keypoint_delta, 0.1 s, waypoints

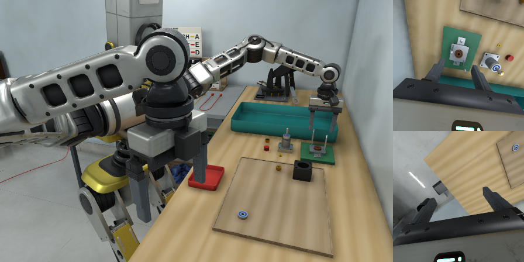R -42 270 363, 0 100 0, 66 0 75, 110. L 461 453 987, 0 100 0, -94 0 35, 63. Base. Camera 1369, -1 42 91, 100 3 0

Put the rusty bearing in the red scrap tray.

R501500501 L499516500526500490476500509 B499500500
